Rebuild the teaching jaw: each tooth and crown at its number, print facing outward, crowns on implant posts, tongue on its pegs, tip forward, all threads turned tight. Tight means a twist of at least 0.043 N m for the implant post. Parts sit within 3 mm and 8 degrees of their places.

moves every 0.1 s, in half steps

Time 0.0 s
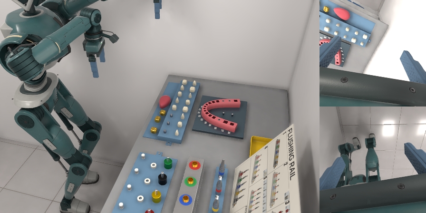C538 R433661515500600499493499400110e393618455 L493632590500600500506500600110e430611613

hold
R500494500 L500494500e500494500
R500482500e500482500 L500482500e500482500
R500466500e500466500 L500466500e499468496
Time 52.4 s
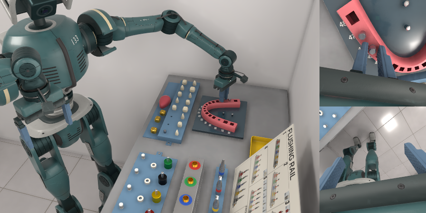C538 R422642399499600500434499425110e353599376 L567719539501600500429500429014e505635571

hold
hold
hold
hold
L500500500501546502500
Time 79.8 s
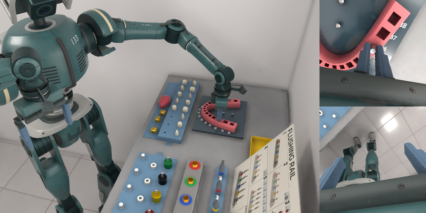C538 R422642399499600500434499425110e353599376 L558719506500600500474500404011e510640558

L500502500500602500510
L500502500500566500508
hold
hold
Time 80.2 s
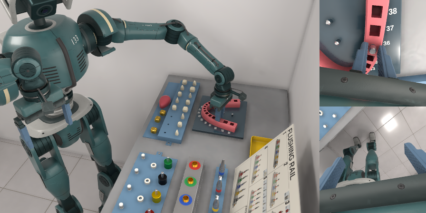C538 R422642399499600500434499425110e353599376 L558719506500600500439500421019e510641558

L500500500500492500500
L500500500500454500500e502492499
L500500500500412500500
L500498500500392500500
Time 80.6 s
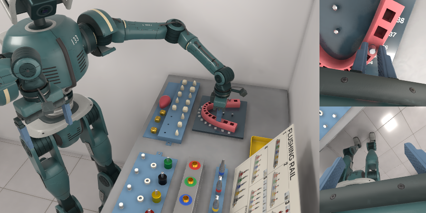C538 R422642399499600500434499425110e353599376 L558719505500600500477500403019e510640558

L500500500500388500500
L500500500500388500500
L500500500500388500500e500496500
L500500500500388500500
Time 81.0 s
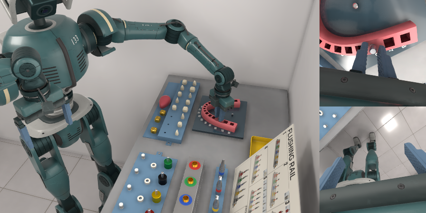C538 R422642399499600500434499425110e353599376 L558719506500600500547500412019e510640558

L500500500500388500500
L500500500500388500500
L500500500500388500500
L500500500500388500500e502494499
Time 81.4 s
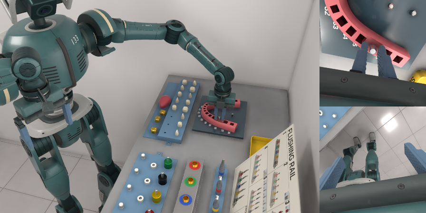C538 R422642399499600500434499425110e353599376 L558719505500600500597500475019e510641558

L500500500500388500500
L500498500500388500500
L500500500500388500500
L500502500500388500500
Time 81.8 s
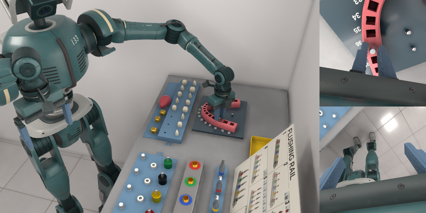C538 R422642399499600500434499425110e353599376 L558719506500600500578500563019e510641558

L500500500500388500500
L500500500500388500500e500496500
L500500500499388498500
L500500500499388498500
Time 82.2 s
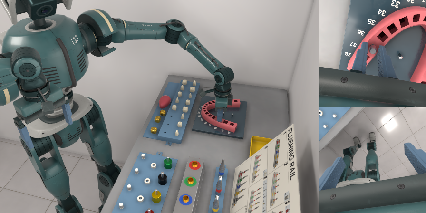C538 R422642399499600500434499425110e353599376 L558719505500600500516500599019e510641558

L500500500498388501500
L500500500498388501500
L500500500500388500500e500498500
L500500500500388500500
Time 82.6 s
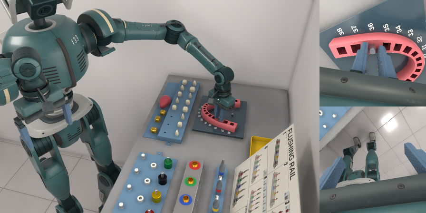C538 R422642399499600500434499425110e353599376 L558719506500600500431500572019e510641559

L500500500500388500500
L500500500500388500500
L500500500500388500500e500496500
L500500500500388500500
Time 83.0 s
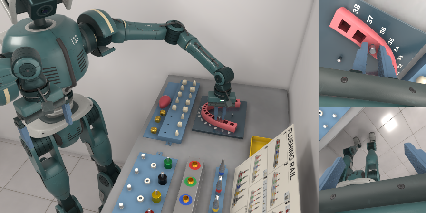C538 R422642399499600500434499425110e353599376 L558719506500600500400500508019e510641559

L500500500500394500481
L500500500500434500500
L500500500500476500500
hold
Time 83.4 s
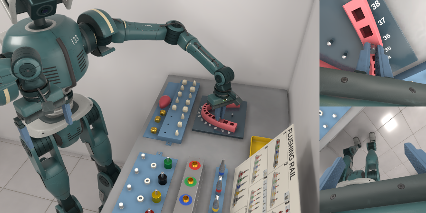C538 R422642399499600500434499425110e353599376 L558719506500600500409500459011e510642558

hold
hold
L500500500500546500500
L500500500500592500500
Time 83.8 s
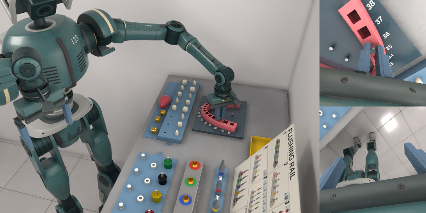C538 R422642399499600500434499425110e353599376 L558719505500600500402500481011e510642558

L500500500500610500500e502494499
L500500500500612500500
L500500500500612500500
L500500500500612500500
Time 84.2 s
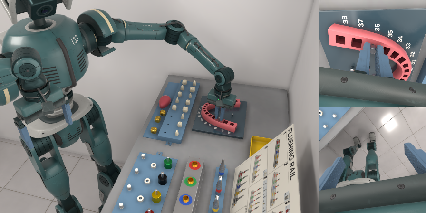C538 R422642399499600500434499425110e353599376 L558719506500600500419500559011e510641558

L500500500500612500500
L500500500500612500500e502496499
L500500500500612500500
L500500500500612500500
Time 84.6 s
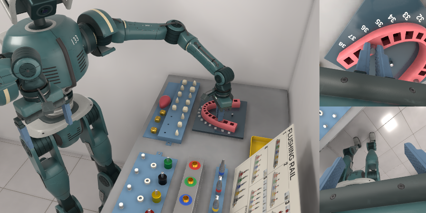C538 R422642399499600500434499425110e353599376 L558719506500600500488500599011e510641558

L500500500500612500500
L500500500500612500500
L500500500500612500500e502494499
L500500500500612500500
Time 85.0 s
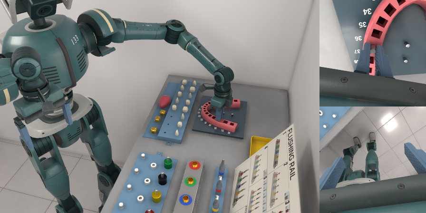C538 R422642399499600500434499425110e353599376 L558719506500600500557500582011e510641558

L500500500500612500500
L500500500500612500500
L500500500501612502500
L500500500501612502500e502496496
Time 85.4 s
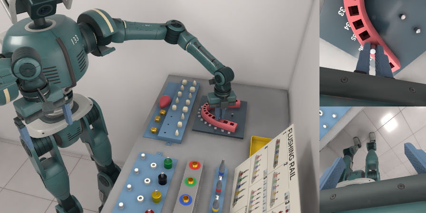C538 R422642399499600500434499425110e353599376 L558719506500600500600500503011e510641558

L500500500500612500500
L500500500500612500500
L500500500500612500500
L500500500500612500500
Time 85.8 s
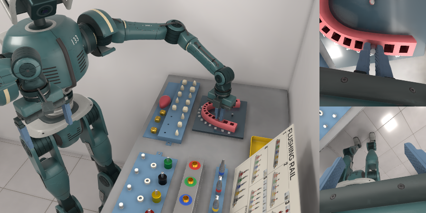C538 R422642399499600500434499425110e353599376 L558719506500600500577500436011e510641558

L500500500502612499500e500496500
L500500500502612499500
L500500500500612500500
L500500500500612500500
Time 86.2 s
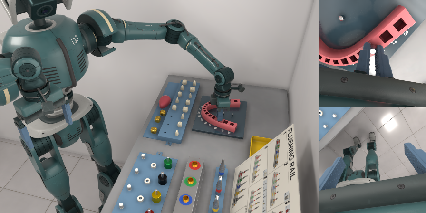C538 R422642399499600500434499425110e353599376 L558719506500600500495500400011e510641558

L500500500500612500500e502494499
L500500500500606500510
L500500500500566500508
L498500501500524500500
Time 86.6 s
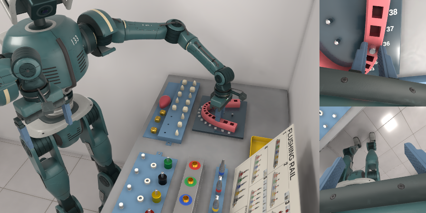C538 R422642399499600500434499425110e353599376 L558719505500600500439500421019e510640558

hold
L500500500500492500500
L500500500500454500500
L500500500500414500500
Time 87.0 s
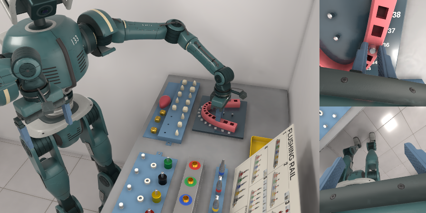C538 R422642399499600500434499425110e353599376 L558719506500600500458500409019e510640558

L500500500500392500500
L500500500500388500500e500496500
L500500500500388500500
L502500499500388500500
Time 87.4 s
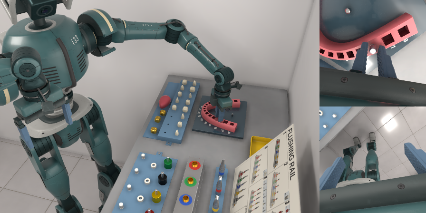C538 R422642399499600500434499425110e353599376 L558719506500600500538500407019e510640558

L500502500500388500500
L500500500500388500500
L500500500500388500500e500496500
L500500500500388500500
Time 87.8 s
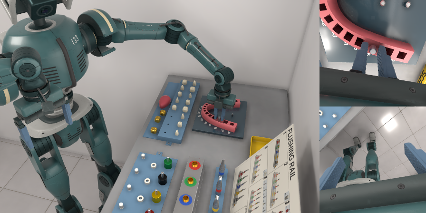C538 R422642399499600500434499425110e353599376 L558719506500600500590500456019e510641558

L500500500500388500500
L500500500500388500500
L500500500500388500500e500498500
L500500500498388501500
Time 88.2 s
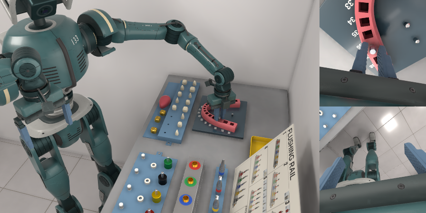C538 R422642399499600500434499425110e353599376 L558719506500600500589500545019e510641558

L500500500498388501500
L500500500500388500500
L500500500500388500500e500498500
L500500500500388500500
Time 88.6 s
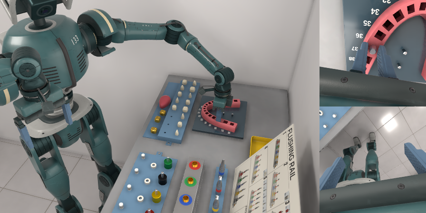C538 R422642399499600500434499425110e353599376 L558719505500600500537500593019e510641558

L500500500500388500500
L500502500500388500500
L500500500500388500500e502494499
L500498500500388500500
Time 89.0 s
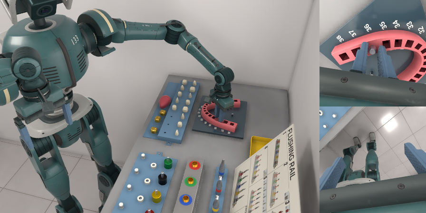C538 R422642399499600500434499425110e353599376 L558719506500600500447500585019e510641558

L500498500499388498500
L500502500500388500500
L500500500500388500500
L500500500500388500500
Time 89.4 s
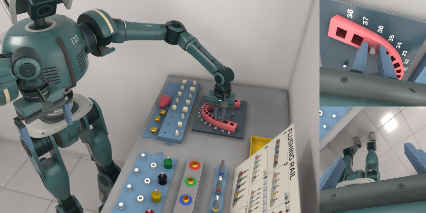C538 R422642399499600500434499425110e353599376 L558719505500600500402500519019e510642558

L500500500500388500500e500498500
L500500500500396500500
L500500500499434498500
L500500500499474498500
